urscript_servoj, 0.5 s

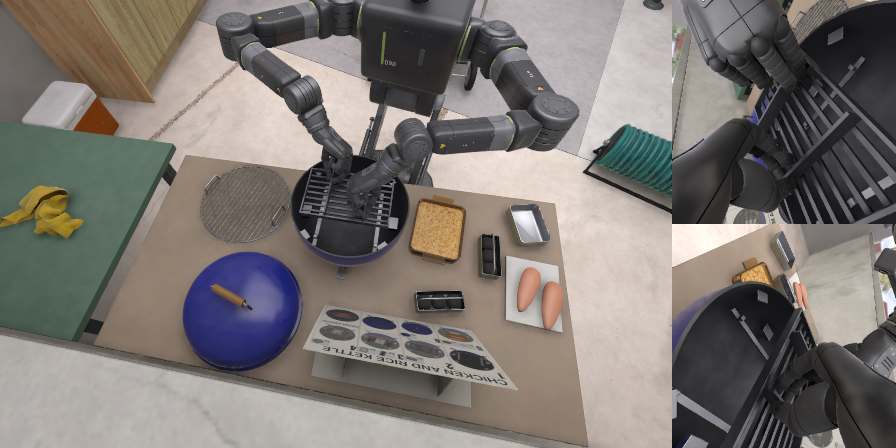R joints 104 42 -93 107 94 -48 -45, 511 -61 244, 52 0 -85, -15 98 -9, 0, tips 16 39 124, 24 52 125, 7 52 125, -10 43 56, -22 42 51. L joints 103 31 -92 93 82 -55 -19, 575 50 242, 40 18 -90, -24 97 9, 0, tips 14 -39 124, 25 -52 125, 6 -52 126, -10 -43 56, -22 -41 51. Torso joints 244. Base. Camera 979 159 973, -41 -20 -89, -37 93 -3
servoj([1.8143, 0.7325, -1.6266, 1.8625, 1.6438, -0.8382, -0.7839]) # right
rq_move(255) # right
set_thumb([0.016, 0.039, 0.124]) # right
set_index([0.024, 0.052, 0.125]) # right
set_middle([0.007, 0.052, 0.125]) # right
set_ring([-0.010, 0.043, 0.056]) # right
set_little([-0.022, 0.042, 0.051]) # right
servoj([1.7932, 0.5430, -1.6004, 1.6230, 1.4340, -0.9567, -0.3347]) # left
rq_move(255) # left
set_thumb([0.014, -0.039, 0.124]) # left
set_index([0.025, -0.052, 0.125]) # left
set_middle([0.006, -0.052, 0.126]) # left
set_ring([-0.010, -0.043, 0.056]) # left
set_little([-0.022, -0.041, 0.051]) # left
set_torso([0.244])
set_base([0.000, 0.000, 0.0000])

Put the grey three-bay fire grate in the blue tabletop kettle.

servoj([1.7775, 0.7368, -1.6474, 1.8867, 1.5814, -0.8035, -0.7527]) # right
set_thumb([0.020, 0.070, 0.108]) # right
set_index([0.021, 0.041, 0.120]) # right
set_middle([0.004, 0.035, 0.115]) # right
set_ring([-0.011, 0.043, 0.056]) # right
set_little([-0.021, 0.041, 0.052]) # right
servoj([1.7579, 0.5492, -1.6174, 1.6459, 1.3846, -0.9309, -0.3083]) # left
set_thumb([0.013, -0.069, 0.108]) # left
set_index([0.022, -0.043, 0.122]) # left
set_middle([0.005, -0.035, 0.116]) # left
set_ring([-0.010, -0.042, 0.056]) # left
set_little([-0.021, -0.041, 0.051]) # left
set_base([0.000, 0.000, 0.0004])
